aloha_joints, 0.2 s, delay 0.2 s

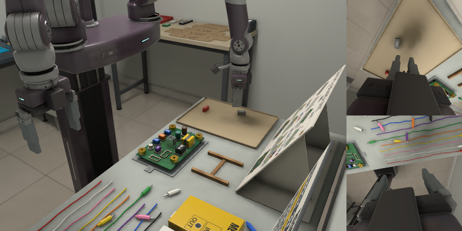R joints 45 15 31 106 1 28 -46, 299 -427 244, 0 1 -100, 0 -100 -1, 94. L joints 7 48 31 87 2 14 19, 438 232 75, 0 -1 -100, 47 -88 1, 24. Torso joints 828. Base. Camera 833 -739 606, -50 71 -50, 82 57 -2
[0.118, 0.842, 0.537, 1.521, 0.033, 0.243, 0.336, 0.25, 0.790, 0.260, 0.544, 1.847, 0.010, 0.496, -0.799, 1.00, 0.828, 0.000, 0.000, 0.000]

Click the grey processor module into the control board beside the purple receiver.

[0.204, 0.928, 0.515, 1.432, 0.002, 0.259, 0.324, 0.25, 0.790, 0.259, 0.545, 1.848, 0.008, 0.495, -0.798, 1.00, 0.828, 0.000, 0.000, 0.000]
